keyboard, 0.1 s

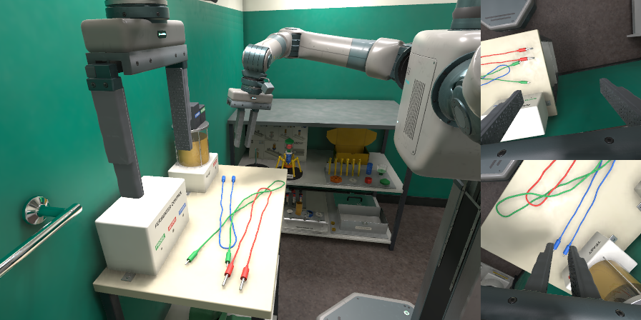R -3 333 865, -18 98 -1, -93 -18 -32, 25. L -107 154 344, 0 100 0, -24 0 -97, 128. Camera 490, -1 41 91, 100 3 0

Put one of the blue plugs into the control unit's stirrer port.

R> a10 f14 w5 e4
